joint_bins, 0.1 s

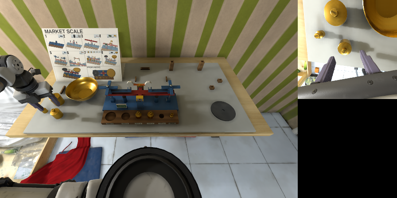R joints -97 97 91 86 82 90 -12, 579 460 106, 0 -1 -100, 39 -92 1, 60. Torso joints 652. Base. Head 0 52. Camera 245 0 586, 61 0 -79, 0 -100 0

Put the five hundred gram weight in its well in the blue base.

128 128 128 127 128 128 128 138 128 128 128 128 128 128
